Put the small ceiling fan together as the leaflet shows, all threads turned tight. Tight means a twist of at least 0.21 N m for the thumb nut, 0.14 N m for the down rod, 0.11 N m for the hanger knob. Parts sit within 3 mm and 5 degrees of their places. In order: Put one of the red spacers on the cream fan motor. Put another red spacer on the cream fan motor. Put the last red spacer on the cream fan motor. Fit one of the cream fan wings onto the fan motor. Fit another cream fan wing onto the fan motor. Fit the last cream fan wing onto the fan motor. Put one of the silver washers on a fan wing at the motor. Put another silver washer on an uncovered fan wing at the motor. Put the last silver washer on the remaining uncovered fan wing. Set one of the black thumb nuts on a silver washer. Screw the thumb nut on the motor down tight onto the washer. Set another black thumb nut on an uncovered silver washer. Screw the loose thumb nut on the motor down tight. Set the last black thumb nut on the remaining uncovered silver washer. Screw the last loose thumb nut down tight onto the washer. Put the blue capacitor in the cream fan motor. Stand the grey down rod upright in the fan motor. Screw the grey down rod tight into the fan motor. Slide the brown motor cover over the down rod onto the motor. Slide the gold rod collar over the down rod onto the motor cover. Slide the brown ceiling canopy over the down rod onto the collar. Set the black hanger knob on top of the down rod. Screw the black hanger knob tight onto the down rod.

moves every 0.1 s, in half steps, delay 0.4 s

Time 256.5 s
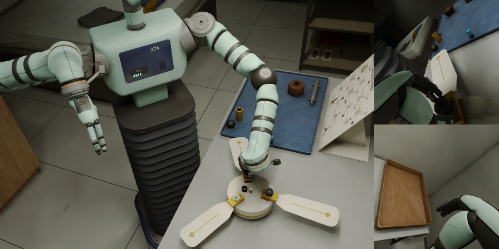C543 R428654407500600500538500408080t513490603i518589604m503590605e350632448 L530762463501600500548500412035t513485604i518437606m503437605e550687506

L499498504499394502500t500495501i500506500m500505500
L499498504498394500500t500495500i500506500m500505500e538482575
L499498504498394499500t500494500i500506500m500505500
L499498504498404499500t500498500i500502500m500501500
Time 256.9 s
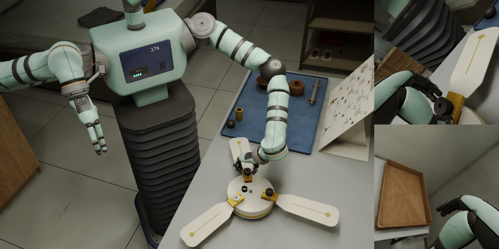C543 R428654407500600500538500408080t513490603i518589604m503590605e350632448 L530762463501600500597499474035t513485604i518437606m503437605e561687521

L497496503496444501500t500493498i499505498m500502499
L497496503496492501500t501485496i499511497m500505498
L499500502500546500500t502482494i499513496m500506498
L498498500500588500500t501486496i500510497m500504498
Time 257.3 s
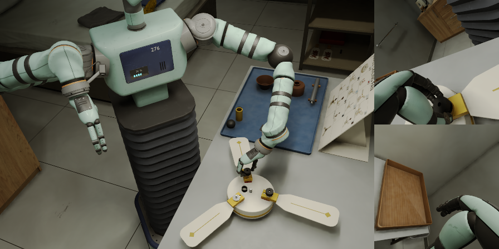C543 R428654407500600500538500408080t513490603i518589604m503590605e350632448 L530762463501600501585498553024t513479605i518442606m503443606e568681534

L498498500500604500500t501484495i499511496m501504498
L497498503500608500500t500483494i499513496m501505498e463516422
L497498503500610500500t500481493
L496498501500610500500i500513496
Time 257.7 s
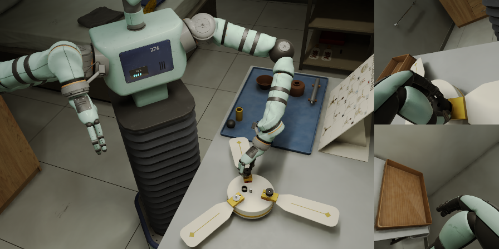C543 R428654407500600500538500408080t513490603i518589604m503590605e351632448 L530762463501600501589499546019t514476604i518444605m503444605e566685532

L497498503500608498500t500480493
L497498503500608498500
L497498503500610498500t500481494e450496438
L497498503501610498500t500483495i499511497m500504499
